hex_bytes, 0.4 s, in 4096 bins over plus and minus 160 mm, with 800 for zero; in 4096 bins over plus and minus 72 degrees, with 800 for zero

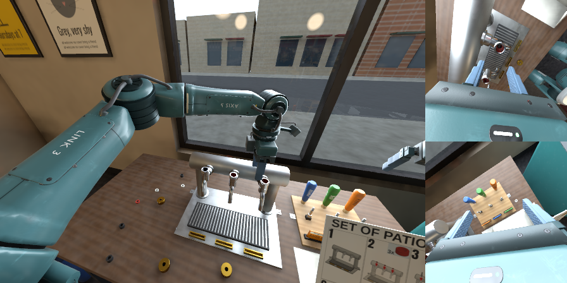R 513 246 255, 30 85 42, 82 0 -58, 110. L 142 305 345, 1 100 2, -11 2 -99, 51. Base. Head 15 30. Camera 606, 0 51 86, 100 0 0

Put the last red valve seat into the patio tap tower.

8008008008008008000003497BA7F38008008008A1800800800800800
